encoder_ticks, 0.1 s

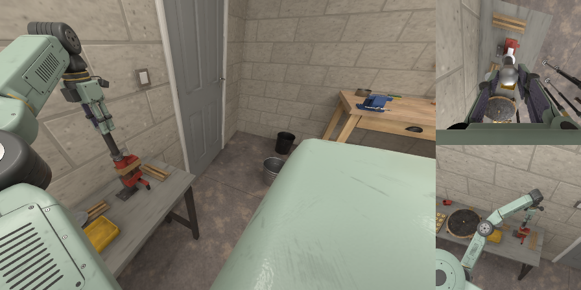R joints -8 121 88 44 69 113 27, 805 -184 373, 0 0 -100, -93 -38 0, 36. Torso joints 607. Base. Camera 209 -70 613, 49 -65 -58, -80 -61 0
1960,3420,3053,2551,2831,3329,2352,36,607,0,0,2048

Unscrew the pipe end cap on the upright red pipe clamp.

1964,3431,3085,2545,2804,3319,2032,1,607,0,0,2048
